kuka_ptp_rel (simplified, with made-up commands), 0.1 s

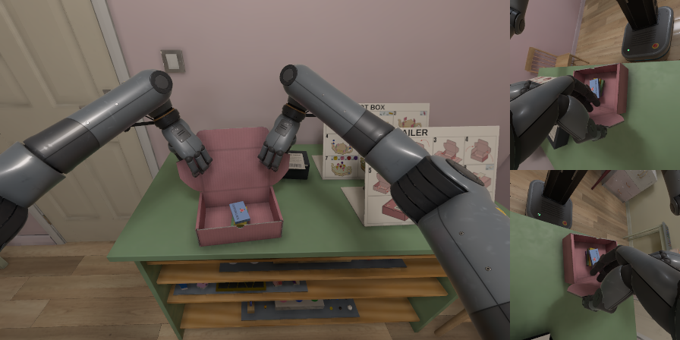R joints 83 34 -47 58 100 -100 -103, 679 -90 981, 38 4 -93, -73 63 -27, 40, tips 17 17 124, 26 75 125, 6 72 124, -15 73 121. L joints 76 52 -49 77 106 -94 -92, 652 169 982, 38 3 -92, 58 77 27, 37, tips 16 -19 123, 26 -72 125, 6 -72 124, -15 -73 121. Torso joints 548. Base. Camera 140 -3 1321, 82 -2 -57, -3 -100 0

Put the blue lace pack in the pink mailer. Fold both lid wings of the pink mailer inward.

R: PTP_REL {A1 -1.66, A2 1.59, A3 1.09, A4 3.13, A5 0.47, A6 1.86, A7 4.47}
R: GRIP(35.3)
R: SET_thumb({thumb_x -0.1, thumb_y -2.0, thumb_z 0.0})
R: SET_index({index_x -0.2, index_y -2.4, index_z 0.0})
R: SET_middle({middle_x 0.0, middle_y -1.6, middle_z 0.0})
R: SET_ring({ring_x 0.2, ring_y 2.6, ring_z 0.1})
L: PTP_REL {A1 -1.38, A2 1.55, A3 0.86, A4 2.61, A5 0.24, A6 2.33, A7 4.11}
L: GRIP(33.1)
L: SET_thumb({thumb_x -0.1, thumb_y 2.2, thumb_z 0.0})
L: SET_index({index_x -0.2, index_y 1.9, index_z 0.0})
L: SET_middle({middle_x 0.0, middle_y 1.6, middle_z 0.0})
L: SET_ring({ring_x 0.2, ring_y -2.0, ring_z 0.0})
